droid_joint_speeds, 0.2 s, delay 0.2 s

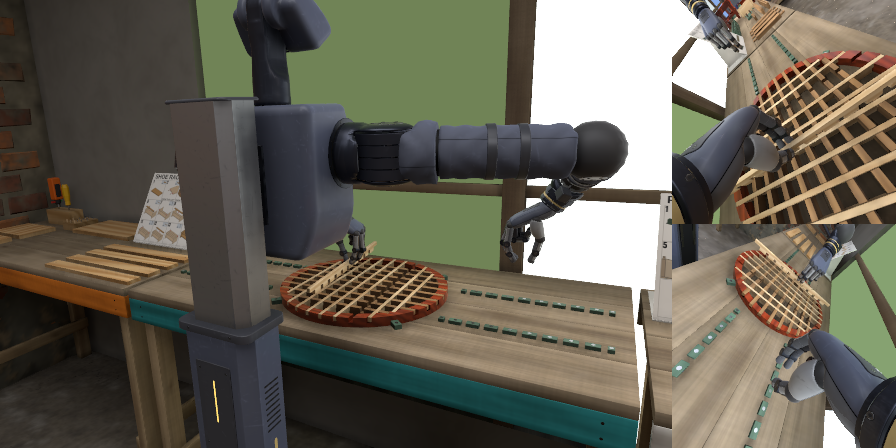R joints 92 76 -107 87 130 -72 -91, 450 -400 913, 0 0 -100, 0 100 0, 22, tips 15 28 124, 24 66 126, 6 65 125, -9 40 66, -21 39 60. L joints 78 42 -99 112 91 -43 -27, 416 50 864, -1 1 -100, 0 100 1, 4, tips 15 -37 124, 23 -57 125, 6 -56 125, -10 -40 63, -21 -37 55. Torso joints 691. Base. Camera -693 -573 1269, 83 50 -23, 50 -86 -4

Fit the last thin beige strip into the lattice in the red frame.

[0.00, 0.00, 0.00, 0.00, 0.00, 0.00, 0.01, 0.76, 0.000, 0.000, 0.000, 0.000, 0.000, 0.000, 0.000, 0.000, 0.000, 0.000, 0.000, 0.000, 0.000, 0.000, 0.000, -0.07, -0.67, 0.06, -0.39, -0.25, -0.03, 0.42, 1.00, 0.000, 0.000, 0.000, 0.000, 0.000, 0.000, 0.000, 0.000, 0.000, 0.000, 0.000, 0.000, 0.000, 0.000, 0.000, 0.000, 0.000, 0.000, 0.00]
